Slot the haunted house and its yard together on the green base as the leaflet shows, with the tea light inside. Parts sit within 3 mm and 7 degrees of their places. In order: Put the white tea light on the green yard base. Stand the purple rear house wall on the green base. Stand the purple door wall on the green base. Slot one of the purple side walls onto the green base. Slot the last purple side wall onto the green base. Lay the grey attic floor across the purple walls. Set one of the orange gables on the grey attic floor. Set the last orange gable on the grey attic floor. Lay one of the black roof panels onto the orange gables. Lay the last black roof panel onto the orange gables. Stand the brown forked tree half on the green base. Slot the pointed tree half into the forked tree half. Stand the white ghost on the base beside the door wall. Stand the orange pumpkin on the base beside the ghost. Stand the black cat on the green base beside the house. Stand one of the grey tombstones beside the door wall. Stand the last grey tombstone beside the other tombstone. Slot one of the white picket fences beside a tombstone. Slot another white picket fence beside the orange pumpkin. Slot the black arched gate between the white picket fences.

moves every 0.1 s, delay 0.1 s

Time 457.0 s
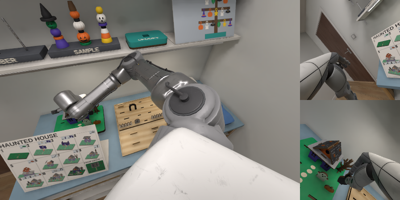C547 R399644364513599508465497594000t517543634i518558635m507548568r489547560e483571370 L353632217461589525575546453104t509510633i525388635m506387635r489387631e432613115 E442547

R495497498t503529486
Rt503529486
Rt503529486
Rt503529486
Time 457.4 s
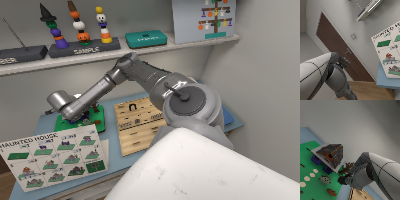C547 R395643363513599509464496593000t517543634i518558635m507548568r489547560e479571368 L353632217461589525575546453104t509510633i525388635m506387635r489387631e432613115 E442547

Rt503529486
Rt503529486
R502500501t503529486
Rt503529486
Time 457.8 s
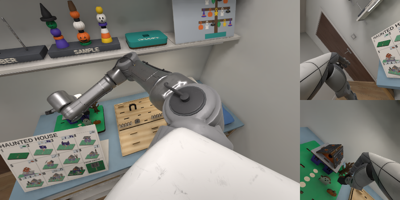C547 R395643363513599509464496593000t517543634i518558635m507548568r489547560e479571368 L353632217461589525575546453104t509510633i525388635m506387635r489387631e432613115 E442547

Rt503529486
Rt503529486
Rt503529486
Rt503529486 B502503500
Rt503529486 B508511500
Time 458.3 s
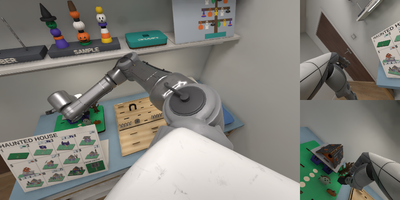C547 R395643364513599509464496593000t517543634i518558635m507548568r489547560e479571368 L353632217461589525575546453104t509510633i525388635m506387635r489387631e432613115 E442547

Rt503529486 B516522499
Rt503529486 B524533499
Rt503529486 B530541499
Rt503529486 B534546499
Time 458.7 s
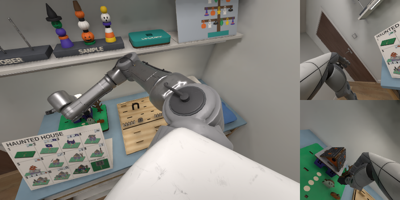C547 R394643363512599509464496593000t517543634i518558635m507548568r489547560e476571367 L352631216460588524575547453104t509510633i525388635m506387635r489387631e429614114 E442547

Rt503529486 B536549499
Rt503529486 B535547499
Rt503529486 B531542499
Rt503529486 B526535499
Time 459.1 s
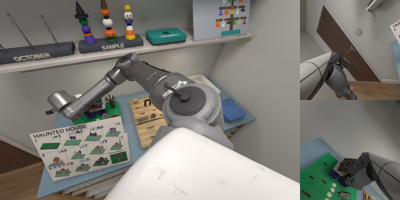C547 R396643364513599509464496593000t517543634i518558635m507548568r489547560e480571368 L353632217461589525575546453104t509510633i525388635m506387635r489387631e433613115 E442547

Rt503529486 B518525499
Rt503529486 B510513500
Rt503529486
Rt503529486
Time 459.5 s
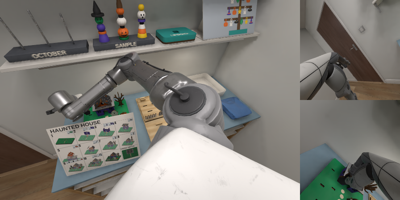C547 R397643364513599509464496593000t517543634i518558635m507548568r489547560e482571369 L354632217461589525575546453104t509510633i525388635m506387635r489387631e434613115 E442547

Rt503529486
Rt503529486
Rt503529486
Rt503529486
